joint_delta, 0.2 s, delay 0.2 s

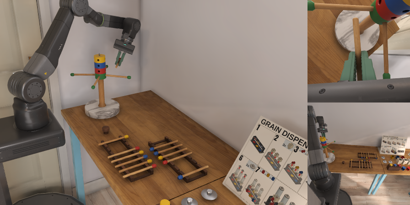R joints -22 50 54 2 107 142, 566 144 249, -49 -17 -86, -78 53 34, 8. Torso joints 484. Camera -113 -1326 800, 48 76 -44, 85 -52 2

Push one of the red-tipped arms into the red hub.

R490521477501500494492
